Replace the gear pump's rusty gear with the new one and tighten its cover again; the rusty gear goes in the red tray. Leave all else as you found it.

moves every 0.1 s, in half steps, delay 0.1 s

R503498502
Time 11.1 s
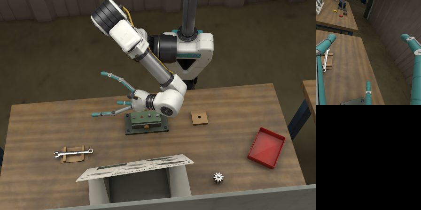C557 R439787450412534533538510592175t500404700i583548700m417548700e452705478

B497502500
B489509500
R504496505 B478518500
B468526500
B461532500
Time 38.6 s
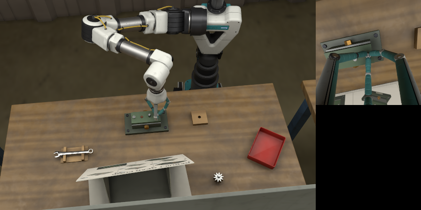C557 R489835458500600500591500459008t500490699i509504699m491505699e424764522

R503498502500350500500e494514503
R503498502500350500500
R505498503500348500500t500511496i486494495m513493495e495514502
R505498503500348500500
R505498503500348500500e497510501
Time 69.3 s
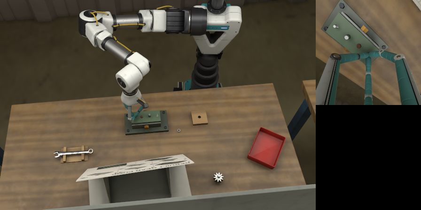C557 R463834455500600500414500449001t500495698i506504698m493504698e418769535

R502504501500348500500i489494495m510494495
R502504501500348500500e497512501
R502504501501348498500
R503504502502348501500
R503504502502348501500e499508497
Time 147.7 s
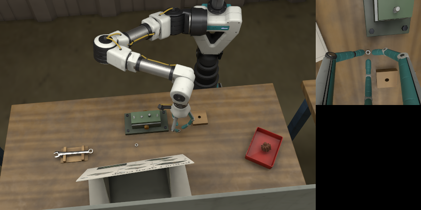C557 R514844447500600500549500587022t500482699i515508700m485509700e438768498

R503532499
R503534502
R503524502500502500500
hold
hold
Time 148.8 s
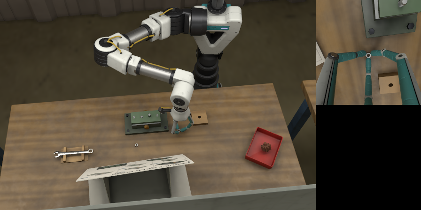C557 R514850446500600500553500585011t500488700i511506700m490506700e438771497

Rt500501500i495497500m505497500
R502500501t500504499i495497498m505497498
Rt500509496i488493494m512493494
Rt500514494i482490491m517490491
Rt500514494m517490492
Rt500512496i484491493m516491493
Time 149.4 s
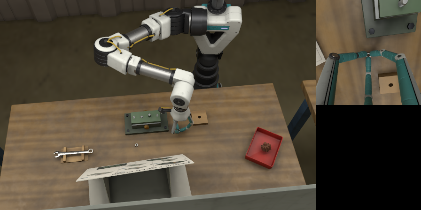C557 R514850446500600500553500585000t500493697i506503698m495503697e438771497

Rt500507498i489494496m511494496
Rt500508497i488493495m512493495
Rt500509497i486492494m513492494
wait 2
R501478503
R501452503500498500500
R495418504500488500500
R488398509500474500500e494460524
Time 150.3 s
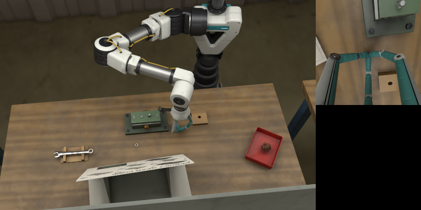C557 R514846446500600500552500585001t500493698i506504698m495503698e438769498

R469392519500446500500
R449400529500420500500
R427430542500394500500
R411462549500378500500e443526574
R407486549502374501500e443532578
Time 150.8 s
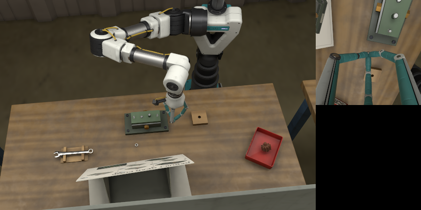C557 R504827451501600499505501600001t500493698i506504698m495503698e431767509

R413498545502382501500
R437514536501412503500
R462526523499446502500
R484524512499474502500
hold
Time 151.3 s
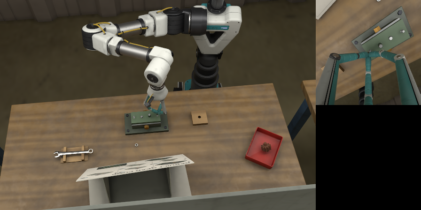C557 R490829458500600500443500582001t500493698i506504698m495503698e423773520

hold
hold
hold
R502498501
R503502499502500501500
R503504499
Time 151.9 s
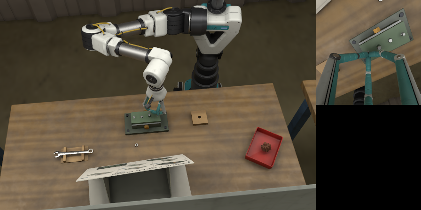C557 R489831458500600500441500581001t500493698i506504698m495503698e423773520

R503506502
R503506502500498500500
R503508504
hold
hold
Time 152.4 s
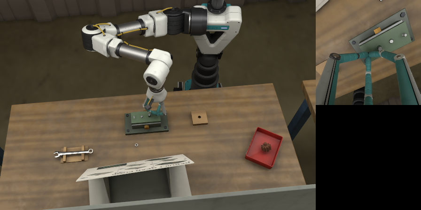C557 R489833458500600500440499580001t500493698i506504698m494503698e423774519

hold
R502498501500548500500
R502498501500594500500t500508497i487493495m512493495e499496506
R502500501500630500500i488493495
R502500501500642500500m511494495
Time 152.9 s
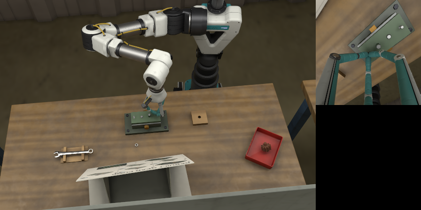C557 R489833458500600500477500597001t500493698i506504698m494503698e423773520

R502500501500646500500i489493495e499494506
R502500501500646500500t500507497
R502500501501648503500
R502500501501648503500e499492506
R502500501502648501500
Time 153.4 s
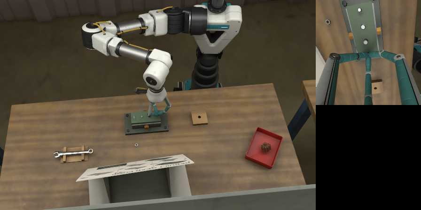C557 R490833458500600500572500569001t500493697i506504698m494503698e423771520

R501498503500646500500
R501498503500646500500e497494510
R501498503501648503500
R501498503501648503500
R501500503501648503500e500492504
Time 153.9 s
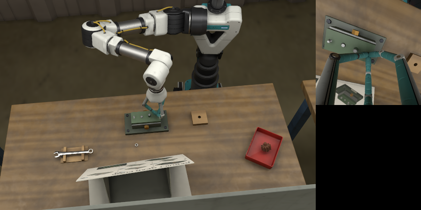C557 R490833458500600500596500471001t500493697i506504698m494503698e423769521

R501500503500648500500
R501500503500646500500
R503500504500646500500e501488507
R503500504502646501500
R503500504502648501500
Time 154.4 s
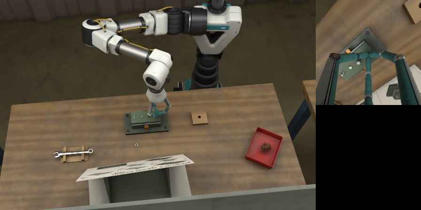C557 R489833458500600500523500403001t500493697i506504698m494503698e424767521

R503500504502648501500
R503500504502648501500e501494503
R503500504499648502500
R504500505499646502500e501488507
R504500505499646502500
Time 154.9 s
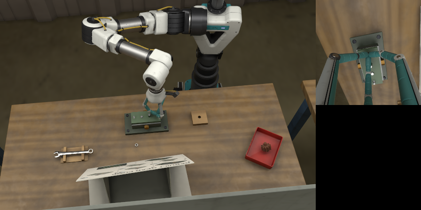C557 R489833458500600500426500432001t500493697i506504698m494503698e424765522

R505500503500646500500
R503500502500642500500t500506498i490494496m510494496e500494504
R503500502500612500500t500502499i494496497m506497497
R503500502500576500500t500495501i503501500m498501500
R504500500500540500500t500490502i508504501m492505501
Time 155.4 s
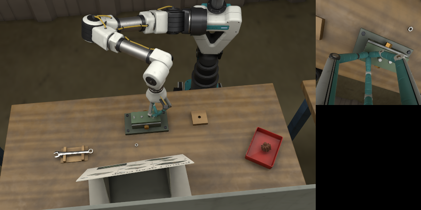C557 R489833458500600500401500514001t500493697i506504698m494503697e424763522

R504498500500518500500t500489503i509505502m491505502
Rt500492502m491505502
Rt500498500m497502501
hold
Rt500501500
R503498502500474500500m501499500
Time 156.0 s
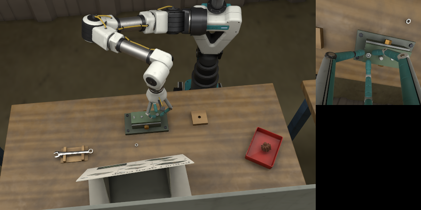C557 R489833458500600500402500522022t500482699i515509700m485509699e425763522

R503498504500428500500e495508504
R503498504500388500500
R501498503500364500500
R502500501500354500500e496514500
R502500501501352498500
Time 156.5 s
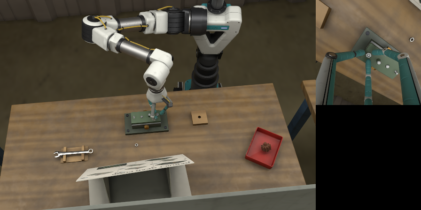C557 R489833458500600500408500461021t500483700i515509700m486508699e424765522

R502498501501350498500
R503498502500350500500e495514502
R503500502498350499500
R503498502498350499500
R501498503500350500500e498512499
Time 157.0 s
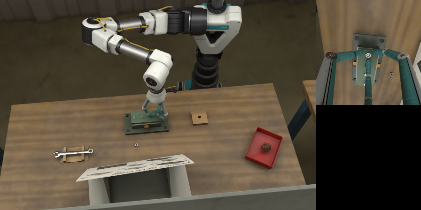C557 R490834458500600500490500401021t500483700i515509700m486508699e424767521

R502500501500350500500
R502500501500350500500
R503498502500350500500e498510499
R501498503500350500500
R503498502500350500500
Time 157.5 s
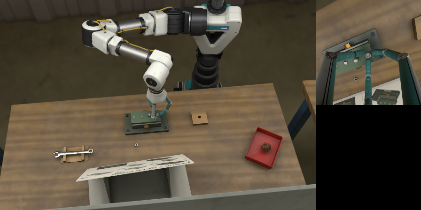C557 R489834458500600500582500443021t500483700i515509700m486508699e424769521

R503498502500350500500e496516500
R502500501500350500500
R501498503500350500500e497512501
R501500503500350500500
R503500502500350500500e497512501
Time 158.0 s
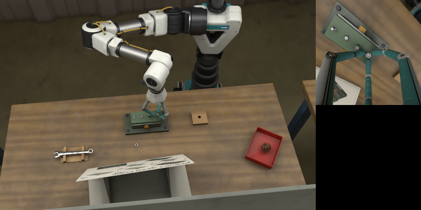C557 R489834458500600500589500545021t500483700i515509700m486508699e423771520

R503498502501350498500
R503498502499352497500e496510503
R501498503498352499500
R501500503498370499500t500505500i496497500m504498500
R501498503500404500500
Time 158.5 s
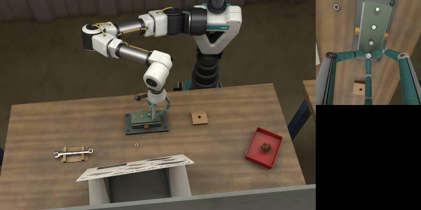C557 R489834458500600500504500600021t500483700i515509700m486508699e423773520

R502498501500442500500t500505500i495497500m504498500
Rt500506500i495498500m504498500
Ri495497500m504497500
Rt500502499i497498499m503498499
Rt500506497i492495496m508495496
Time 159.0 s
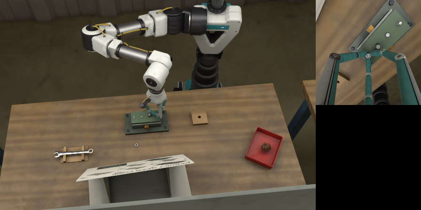C557 R489834458500600500470500595010t500489700i510506701m490506700e423774520

Rt500510495i487492493m513492493
R503498502500508500500t500512496i486492494m514492494
R503498502500546500500t500511496i486492494
R503496502500592500500e502490505
R503496504499628502500
R503496502501644503500i486493494
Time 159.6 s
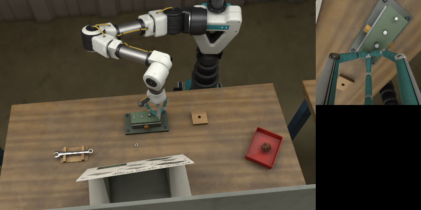C557 R489835458501600501501499600008t500490699i509505699m491506699e423773520

R503498502501648503500
R503496502500650500500
R503496502500650500500e500488509
R503496502500650500500
R503496502500650500500
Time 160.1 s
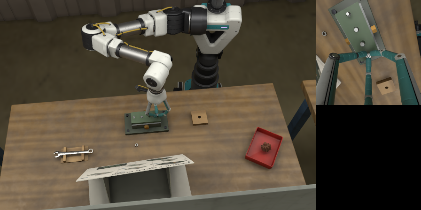C557 R489835458500600500587500549008t500490699i509505699m491506699e423771520

R503496502499650502500e500494504
R503496502499650502500
R503496502502650501500e499492506
R503496502500650500500
R503496502500650500500e501486507
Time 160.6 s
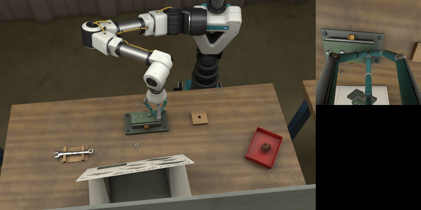C557 R489835458500600500590500456008t500490699i509505699m491506699e423770521

R503496502500650500500
R503496502500650500500m512491495
R502496501500650500500
R502496501500650500500e501490507
R502496501501650503500
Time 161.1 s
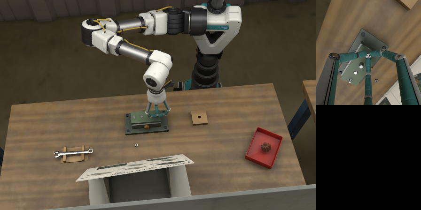C557 R489835458500600500494500400008t500490699i509505699m490505699e424767521

R503496502501650503500
R502496501499650502500
R502496501500650500500e497494510
R501496503500650500500
R503496504500644500500t500508497i490495496m510494496
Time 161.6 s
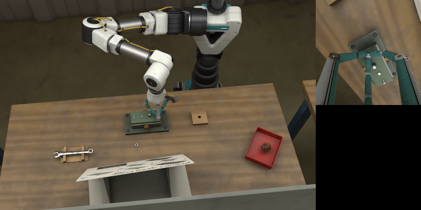C557 R489835458500600501409501458008t500490699i509505699m490505699e424764522

R503496502499612502500t500503499i496498499m503498499
R503496504499576502500t500499500i501500500m499500500
R503496502500540500500t500499500i501501500m499500500
R502496501500518500500t500498500i501501500m498500500
Rt500498500i501501500m498501500
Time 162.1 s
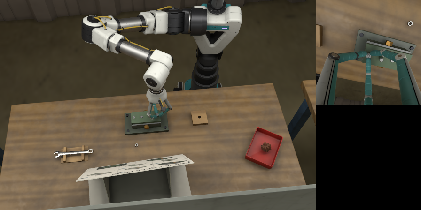C557 R490835458500600500402500520012t500488699i511506700m489506700e424764522

Rt500496500i503502500m497502500
R503498504
hold
R503498504500474500500t500499500e497500505
R502498501500430500500
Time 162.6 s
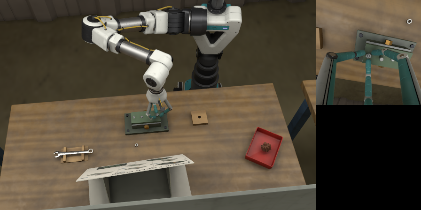C557 R489835458500600500402500521020t500484699i514508700m486508700e424764522

R502498501500388500500
R503498502500364500500e496514500
R502498501500354500500
R503496502498350499500e496510503
R503496504500350500500i501500500
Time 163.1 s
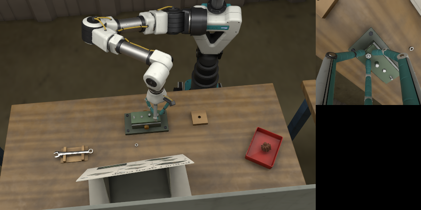C557 R489835458500600501418500443020t500483699i514508700m485508700e424766522

R501496503500350500500
R502498501500350500500e496516500
R502498501501350498500
R502498501501350498500e497510501
R503496502500350500500
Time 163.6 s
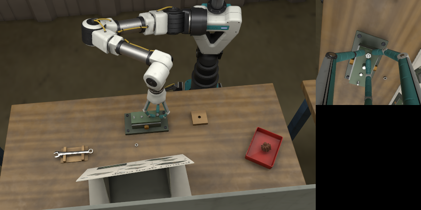C557 R489835458500600501511501401021t500483699i515508700m486508700e424768521

R503498502498350499500
R503498502498350499500e497512501
R501498503500350500500
R501496503500350500500
R503498502500350500500e498510499
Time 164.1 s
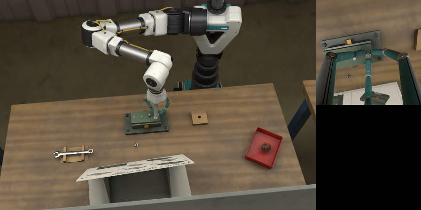C557 R489835458500600500593500462021t500483699i515508700m486508700e423770521

R503498502500352500500
R503496502500352500500
R503496504500350500500
R501498503500350500500e496512503
R502498501498350499500
